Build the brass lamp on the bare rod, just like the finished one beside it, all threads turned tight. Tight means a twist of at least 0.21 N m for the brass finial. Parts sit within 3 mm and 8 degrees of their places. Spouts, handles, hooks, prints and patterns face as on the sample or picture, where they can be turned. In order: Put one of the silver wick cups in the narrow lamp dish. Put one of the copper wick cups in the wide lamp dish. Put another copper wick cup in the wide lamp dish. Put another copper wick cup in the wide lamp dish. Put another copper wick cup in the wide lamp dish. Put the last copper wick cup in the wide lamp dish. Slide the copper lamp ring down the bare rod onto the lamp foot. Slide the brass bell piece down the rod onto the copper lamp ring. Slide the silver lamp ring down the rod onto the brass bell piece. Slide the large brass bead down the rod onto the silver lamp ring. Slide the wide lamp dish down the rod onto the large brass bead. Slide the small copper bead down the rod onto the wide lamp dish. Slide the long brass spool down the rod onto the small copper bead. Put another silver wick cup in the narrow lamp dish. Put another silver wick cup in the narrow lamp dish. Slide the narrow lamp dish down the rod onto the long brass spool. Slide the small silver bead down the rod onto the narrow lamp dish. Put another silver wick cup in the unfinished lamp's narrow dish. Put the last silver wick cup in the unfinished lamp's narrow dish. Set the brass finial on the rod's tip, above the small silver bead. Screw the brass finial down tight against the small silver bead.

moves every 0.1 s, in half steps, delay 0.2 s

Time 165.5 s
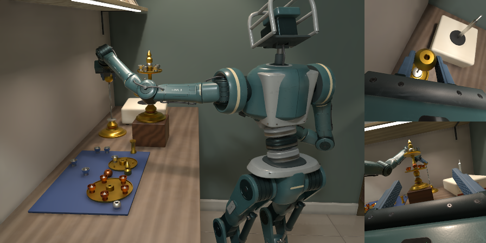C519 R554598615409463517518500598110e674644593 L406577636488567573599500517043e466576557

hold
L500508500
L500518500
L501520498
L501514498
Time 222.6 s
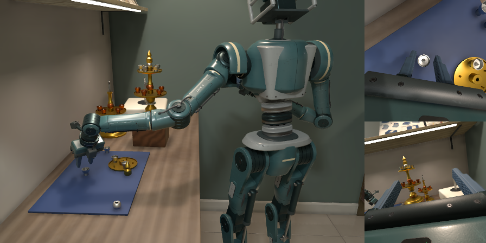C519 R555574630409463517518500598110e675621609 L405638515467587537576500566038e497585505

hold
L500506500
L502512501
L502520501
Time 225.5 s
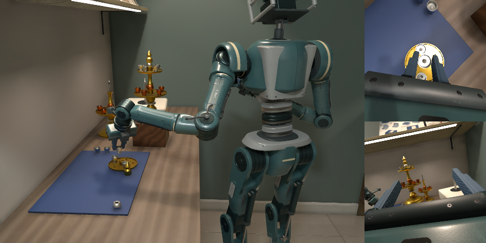C519 R555574630409463517519500598110e675621609 L436631538474587542586501551028e522592496

L505538524
L501526509500502500500
L499514502
L500504500
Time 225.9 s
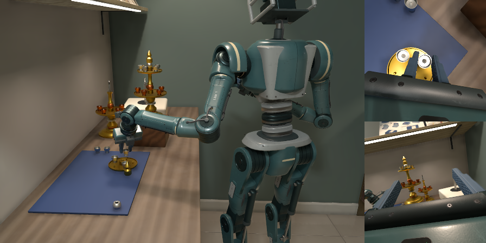C519 R555574630409463517518500598110e675621609 L440638546478587544590500544028e523595497

hold
hold
L500506500
L500512500
L500518500
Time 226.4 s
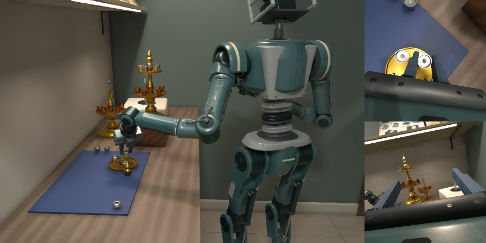C519 R555574630409463517518500598110e675621609 L440639546478587545590500544028e523596498

L500520500
L500514500
hold
hold
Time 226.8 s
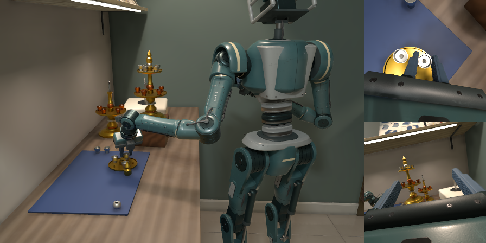C519 R555574630409463517518500598110e675621609 L440643546478587545590500544028e523597499

L500502500500500500510
hold
hold
hold
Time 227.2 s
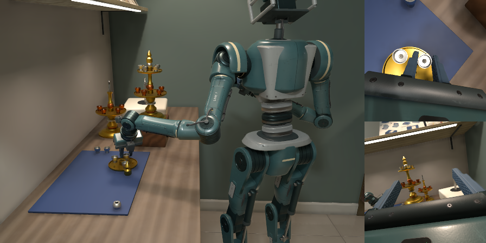C519 R555574630409463517518500598110e675621609 L440643546478587545590500544033e523597499

L500494500
L500482500
L499470493504498502500
L498462484510492506500e522506498
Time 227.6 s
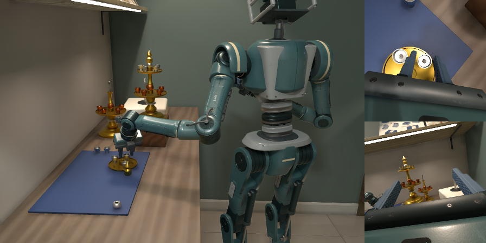C519 R555574630409463517518500598110e675621609 L440643546478587545590500544038e523597499

L496468477519486512500
L494482472526484515500
L492496467528482516500
L493504465527482518500
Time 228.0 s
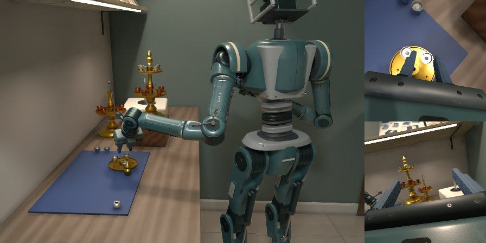C519 R555574630409463517518500598110e675621609 L439636542469580551587501550038e528598498

L495512470522484515500
L497520481514490508500
L499518493507496503500
L500510500
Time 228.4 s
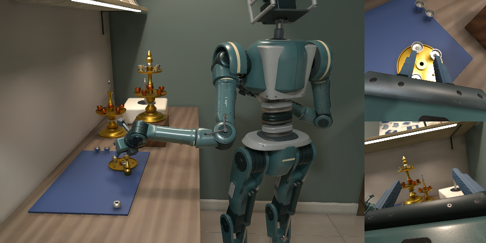C519 R555574630409463517518500598110e675621609 L438638535454565560580500561038e538605503

hold
hold
L500506500
L500512500
L500518500
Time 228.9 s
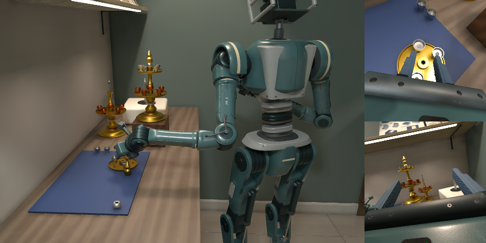C519 R555574630409463517518500598110e675621609 L438639535454564561579500561038e539605504

L500522500
L498522499
L498516499
L500508500
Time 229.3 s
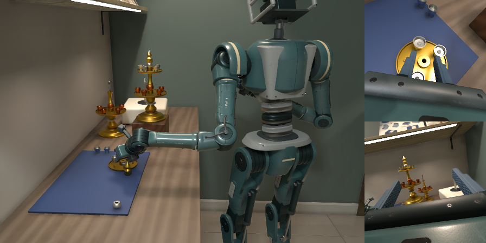C519 R555574630409463517518500598110e675621609 L438643535454564561579500561038e538606505

hold
hold
L499500502500500500478
hold
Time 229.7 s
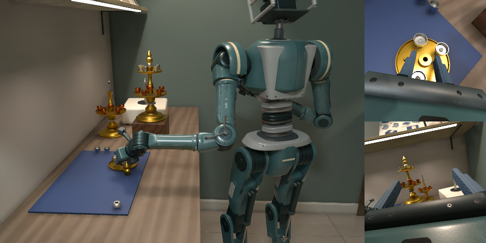C519 R555574630409463517518500598110e675621609 L438645535454565561579500561038e538607505

L500502500
hold
hold
hold
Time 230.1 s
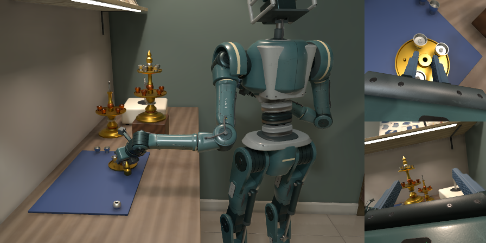C519 R555574630409463517518500598110e675621609 L438645535453565560579500561028e538607505

L500490500
L499478502
L498458510500496500500
L498446525500492500500e505498498
L493450553499484502500
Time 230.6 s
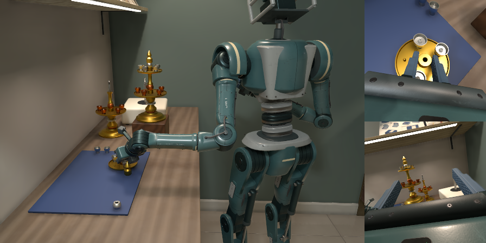C519 R555574630409463517518500598110e675621609 L438643535454565560579500561028e538606504

L486464583501478503500
L474472595502476501500
L462474595502478501500e459530544
L449472589502482501500
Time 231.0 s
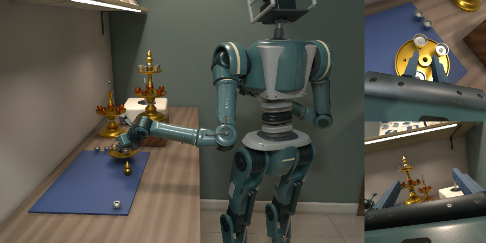C519 R555574630409463517519500598110e675621609 L436634546447565554572501569028e539607506

L442470584500486500500
L440466579500490500500
L437460576
L438454574
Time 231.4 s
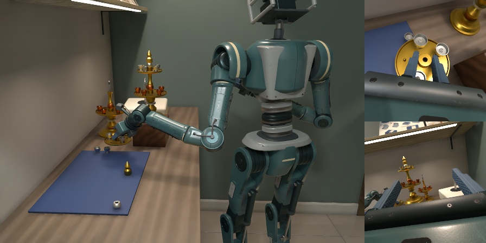C519 R555574630409463517519500598110e675621609 L424627568439565546561500579028e523613518

L438448572500504500500
L442442569500508500500
L445436566501512503500
L451432567502518501500e422456537
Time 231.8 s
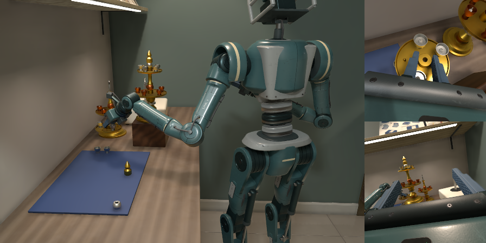C519 R555574630409463517519500598110e675621609 L412619582440565546561500580028e508610525

L457426564500522500500e424448538
L464420563500526500500
L473416560502532501500
L485418552501534503500
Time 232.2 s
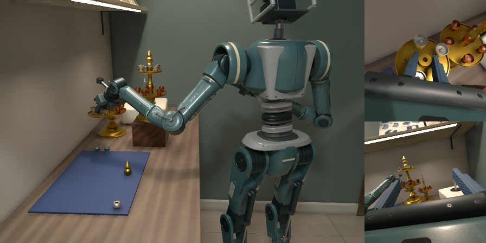C519 R555574630409463517519500598110e675621609 L401605596446565553570500571028e490600533

L496422542501536503500
L507428531502536501500
L517434522500536500500
L526440511500536500500
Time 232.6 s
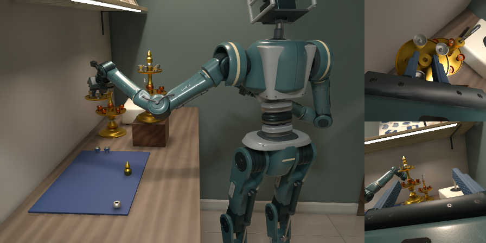C519 R555574630409463517519500598110e675621609 L397589608460565565585500552028e477585538

L532444502502538501500
L536448497502536501500
L536454495500534500500
L528470496500526500500
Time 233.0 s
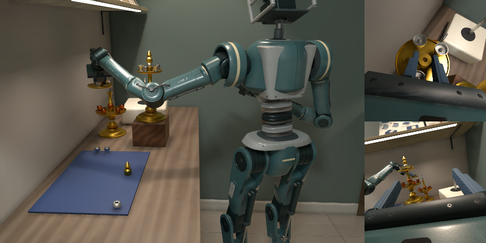C519 R555574630409463517518500598110e675621609 L403574611483564575597500523028e471573540

L516486498500516500500
L507498499
hold
L500498500502500501500
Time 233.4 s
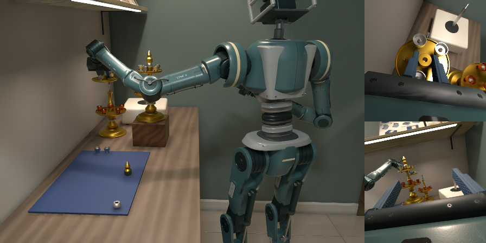C519 R555574630409463517518500598110e675621609 L408569611495565576600499507028e470569540

hold
hold
L501498509
L500500522
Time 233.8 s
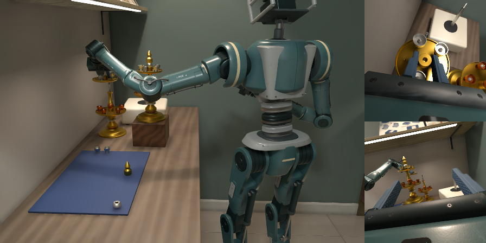C519 R555574630409463517518500598110e675621609 L408569611495564576600500506028e470569540

L498500538e493488517
L496502552e492486525
L497502561
L496504563
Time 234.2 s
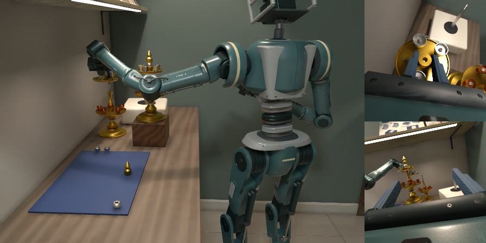C519 R555574630409463517518500598110e675621609 L408570615495564576600500506028e470568541

L497502561
L497502559
L499502545
L499500530
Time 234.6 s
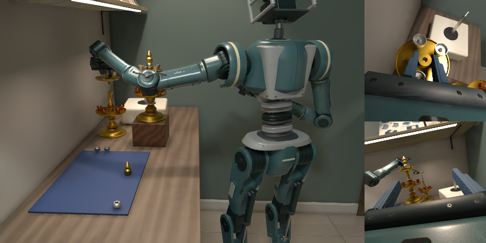C519 R555574630409463517519500598110e675621608 L407571629495564576600500506028e468565550

L499502513
L501506503
L501510498
L501510498
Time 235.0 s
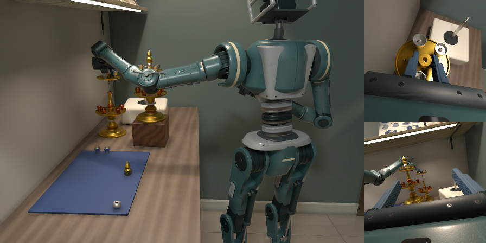C519 R555574630409463517519500598110e675621608 L406572636495564576600500506028e467565556

L500516500
L500518500
hold
hold
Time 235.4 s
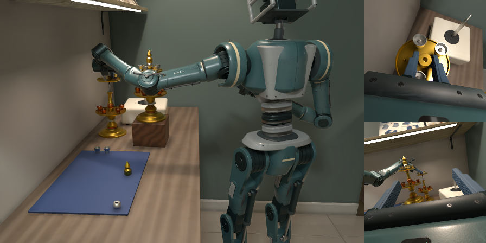C519 R555574630409463517518500598110e675621609 L406576636495564577600500506028e468567555

L501496498
L501498498
hold
L500500500
L500508500
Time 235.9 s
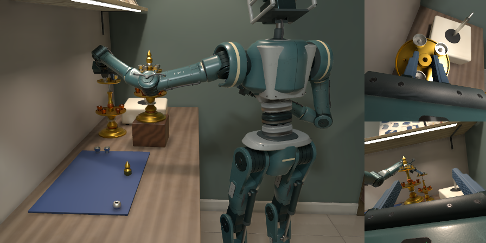C519 R555574630409463517518500598110e675621609 L406577636495564576600500506028e468567555

L500516500
L501518498
L503512499
L502506501
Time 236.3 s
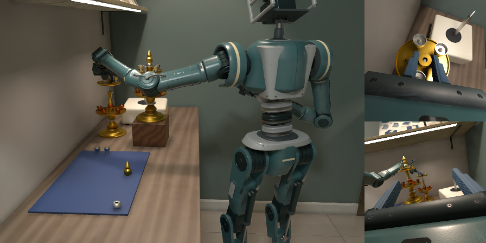C519 R555574630409463517518500598110e675621609 L406579636495564577600500506028e468568554

hold
hold
hold
L501504498500506500500
L501512498500514500500
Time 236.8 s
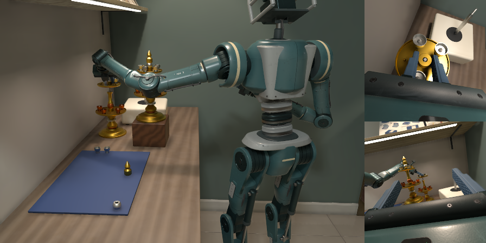C519 R555574630409463517518500598110e675621609 L406581636495564576600500506028e468569554

L500522500500524500500
L502526501500530500500
L502524501500528500500
L503520499500522500500
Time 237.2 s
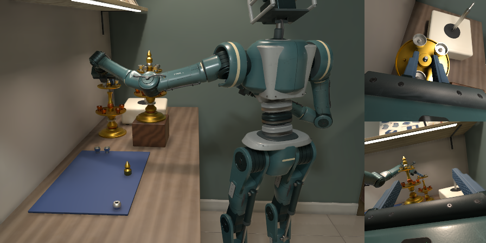C519 R555574630409463517518500598110e675621609 L406584636503564576600499496028e468568558

L503516499500514500500
L500514500
L500508500
hold
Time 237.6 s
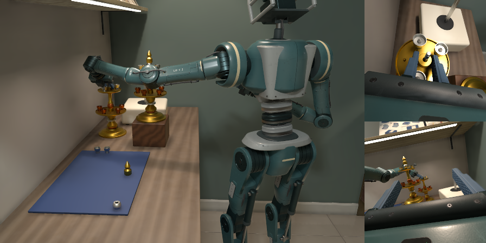C519 R555574630409463517519500598110e675621608 L407589636516564575598499479028e468562568

hold
L500504500500500500510
L500504500500500500508
hold
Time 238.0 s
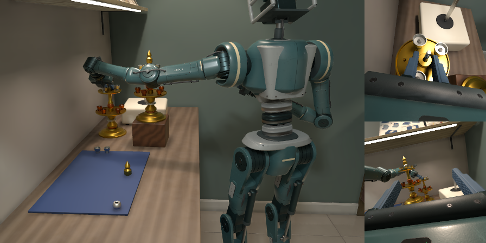C519 R555574630409463517518500598110e675621608 L407590636517564575598499479028e468562568

hold
L501498498
L499492493
L496482483
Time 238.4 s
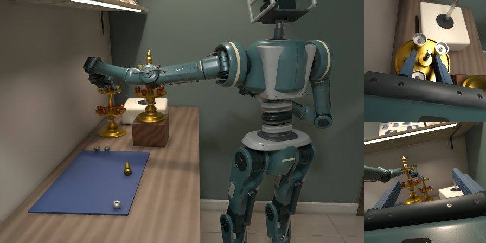C519 R555574630409463517518500598110e675621609 L407590636517564575598499479038e468562568

L494468467
L490458455
L491464442500498500500
L496476440500496500500
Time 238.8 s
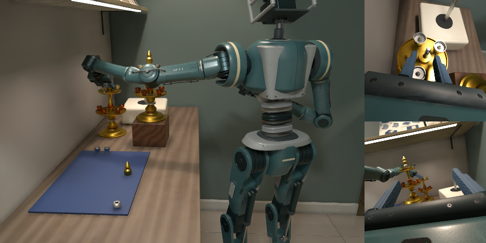C519 R555574630409463517518500598110e675621609 L406586632517564575598499479036e467561566

L501494449500494500500
L505506461500492500500e506528442
L509512467500492500500e508526443
L508512469500492500500
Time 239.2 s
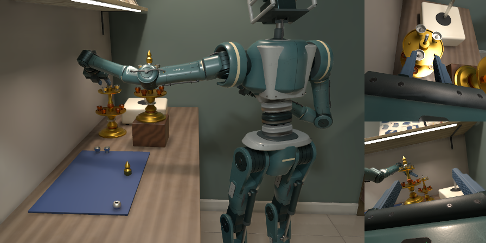C519 R555574630409463517518500598110e675621609 L405581620514564575598499482036e467562555

L508512469500494500500
L511514468500494500500
L510514465500492500500
L512516460500490500500
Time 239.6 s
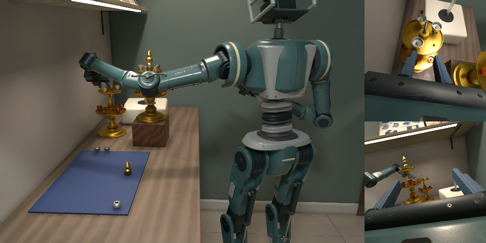C519 R555574630409463517518500598110e675621609 L407583613510564576599500488036e469566544

L513518451500488500500
L515522441501486498500
L517526431501484498500
L518528423500480500500
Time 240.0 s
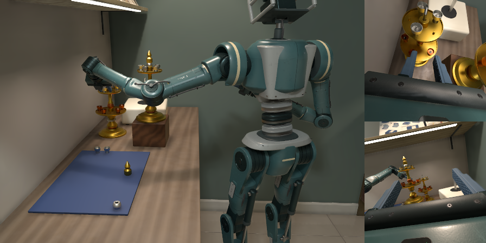C519 R555574630409463517518500598110e675621609 L410587603502564577600500497036e475577532

L521532411500478500500
L525534402500476500500e561564460
L526536398500474500500e567560462
L526536398500474500500e568552465
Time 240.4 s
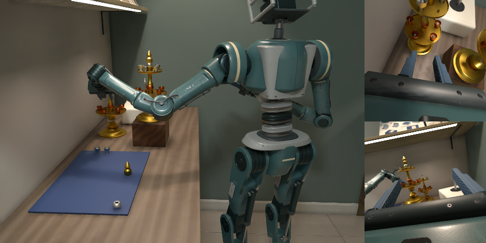C519 R555574630409463517518500598110e675621609 L413592588492564577600500510036e483587525

L524536398500474500500
L526538398500474500500
L526538398500472500500
L526536398501472498500
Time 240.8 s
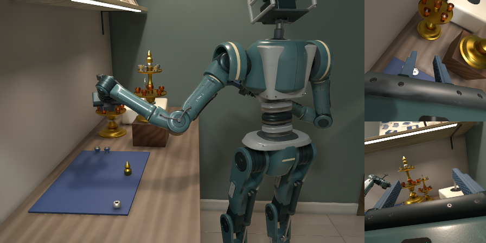C519 R555574630409463517518500598110e675621609 L419599565477564573596501530036e498599517

L526536398501474498500e561524484
L524538398500474500500e558522489
L524538398500474500500e557518488
L527538397500472500500e555512488
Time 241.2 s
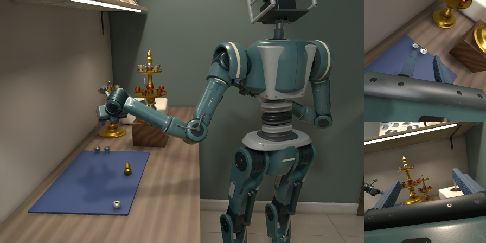C519 R555574630409463517518500598110e675621609 L425607543462564567587500549036e513605512

L527536397500472500500e552510489
L527536397500474500500e545506490
L527538397500474500500e541504491
L525536396500474500500e536502491
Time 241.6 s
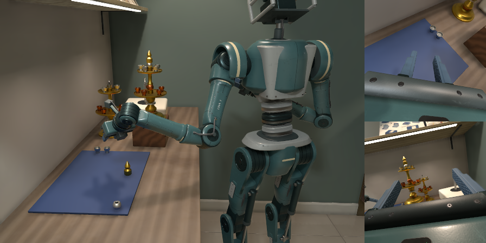C519 R555574630409463517518500598110e675621609 L431616517448563557574500567036e527608509

L528536395500474500500e530500490
L528536395498474499500e525496491
L528538395498472499500e521494491
L525536396500474500500e515492489
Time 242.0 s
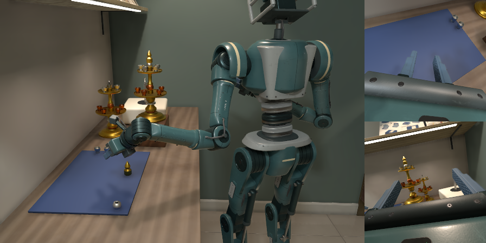C519 R555574630409463517518500598110e675621609 L436623497439563548562500579036e533608508

L528536395500474500500e510490485
L529536397500474500500e505486483
L527536407500478500500e500486485
L520534424500482500500
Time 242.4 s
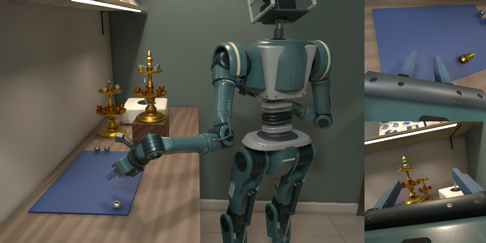C519 R555574630409463517518500598110e675621609 L443631472430563533543500590036e536606504

L512532455
L503526482498496499500
L500516496498498499500
L500506500
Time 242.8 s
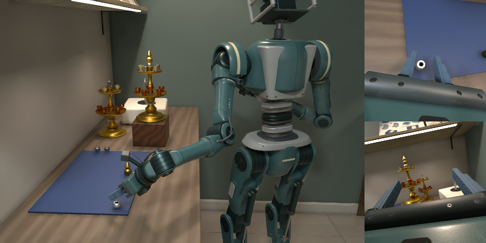C519 R555574630409463517518500598110e675621609 L447639458427563526534500594036e535604502

hold
hold
L500506500
L500514500
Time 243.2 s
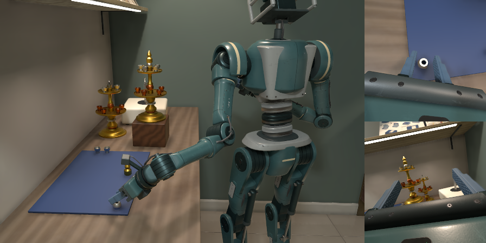C519 R555574630409463517518500598110e675621609 L447640458427563525533500594036e535604502

L499520502
L499524502
L500522500
L500516500
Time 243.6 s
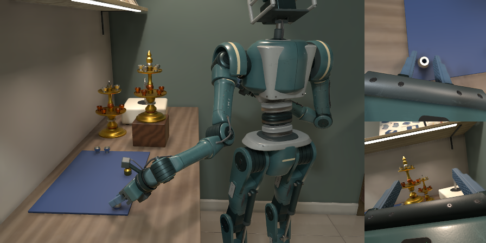C519 R555574630409463517518500598110e675621609 L447643458427563525533500594036e535604502

L500508500
hold
L500500500
L500500500500500500481
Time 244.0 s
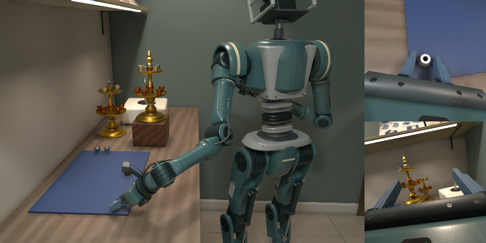C519 R555574630409463517518500598110e675621609 L447646458427563525533500594036e534604503

hold
hold
hold
hold
hold
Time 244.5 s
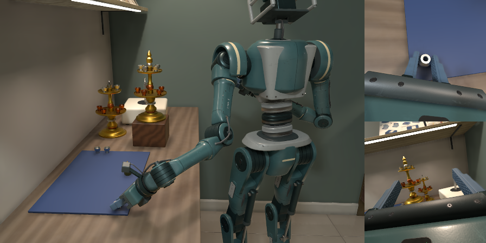C519 R555574630409463517518500598110e675621609 L447646458427563525533500594026e534604503

L500488500
L498476504
L495462522500504500500e509506506
L491454544500508500500e510512513
L481452572500514500500e510516517
